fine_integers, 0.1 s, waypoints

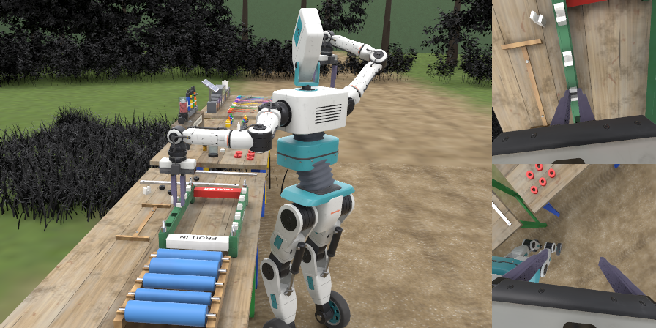R 310 -403 427, 0 0 -100, 0 -100 0, 128. L 70 670 91, 0 0 -100, -70 -71 0, 17. Base. Camera -1280 1467 721, 73 -61 -29, -64 -77 1
30954,-40323,42680,-31408,-9,3,12800,6950,67026,9121,-29036,11895,3,1714,0,0,0

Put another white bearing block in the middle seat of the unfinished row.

30976,-40304,42683,-31410,-8,4,12800,6952,67022,9040,-29087,11774,21,3122,4,-3,-2
